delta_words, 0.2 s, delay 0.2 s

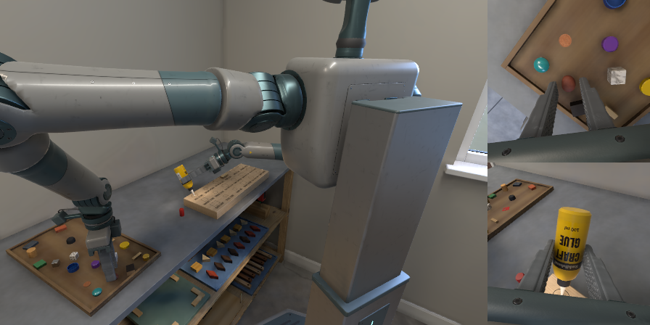R -245 506 965, -85 49 -19, -5 27 96, 42. L -365 575 527, 0 100 0, -37 0 93, 34. Base. Camera 614, 1 40 92, 100 -2 0

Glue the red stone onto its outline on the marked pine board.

R right 2 down 3 near 1 tipaway 0 close 4 L right 1 down 18 tipaway 0
